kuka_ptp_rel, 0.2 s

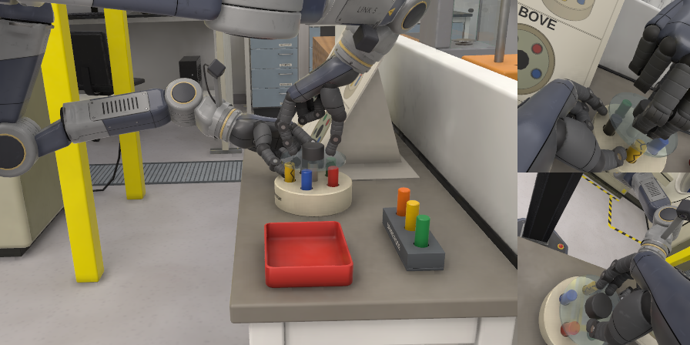R joints -4 82 -88 34 117 -100 -114, 492 30 92, 0 0 -100, -90 44 0, 40, tips 14 19 124, 23 74 125, 6 74 125, -10 42 57, -22 42 52. L joints 14 -10 -12 106 42 -41 20, 482 74 43, 32 -79 -52, -94 -34 -5, 31, tips 21 -16 124, 18 -80 126, 6 -44 72, -9 -41 65, -21 -40 58. Torso joints 651. Base. Camera 302 -734 332, 13 93 -34, 99 -15 -3

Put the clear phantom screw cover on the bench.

R: GRIP(44.8)
R: SET_thumb({thumb_x -0.5, thumb_y 1.1, thumb_z 0.0})
R: SET_middle({middle_x 1.0, middle_y 0.1, middle_z 0.1})
R: SET_ring({ring_x 0.1, ring_y -0.4, ring_z 3.0})
R: SET_little({little_x 0.3, little_y -1.4, little_z 3.0})
L: GRIP(36.8)
